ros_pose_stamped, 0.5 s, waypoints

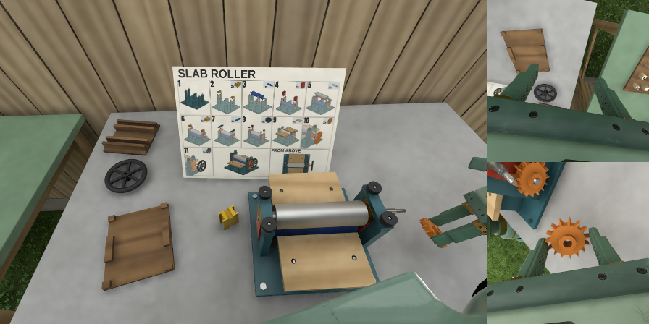R 201 -471 83, 7 58 -81, 54 -71 -46, 62. L 339 337 291, 3 -1 -100, 29 96 0, 85. Base. Head -16 52. Camera 144 -21 551, 59 -17 -79, -28 -96 0
right_pose: {position: {x: 0.2008, y: -0.4708, z: 0.0828}, orientation: {x: -0.916, y: -0.257, z: -0.117, w: 0.284}}
right_gripper: {position: 0.0625}
left_pose: {position: {x: 0.3392, y: 0.3371, z: 0.2911}, orientation: {x: 0.147, y: 0.989, z: -0.004, w: 0.018}}
left_gripper: {position: 0.0854}
base: {forward: 0.0000, left: 0.0000, turn_left: 0.000}
head: {pan: -0.280, tilt: 0.909}

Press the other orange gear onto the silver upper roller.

right_pose: {position: {x: 0.2259, y: -0.4496, z: 0.1118}, orientation: {x: -0.764, y: -0.223, z: -0.299, w: 0.526}}
right_gripper: {position: 0.0527}
left_pose: {position: {x: 0.3393, y: 0.3373, z: 0.2908}, orientation: {x: 0.147, y: 0.989, z: -0.004, w: 0.018}}
